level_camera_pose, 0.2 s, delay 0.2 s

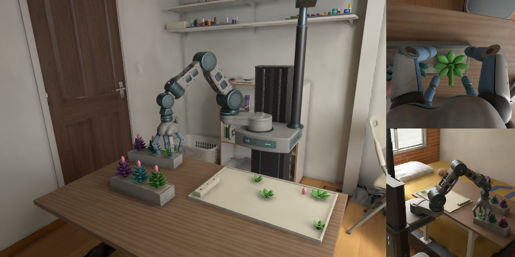R -147 523 1311, 0 100 1, 31 1 -95, 90, tips 0 -54 157, 54 0 157, 0 54 157, -54 0 157. Base. Camera 601, -1 30 95, 100 4 0
R463631578500600501531501405090t500500500i500500500m500500500r500500500 B500500500

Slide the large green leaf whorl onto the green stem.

R464628578500600501531501405092t500501500i499500500m500499500r501500500
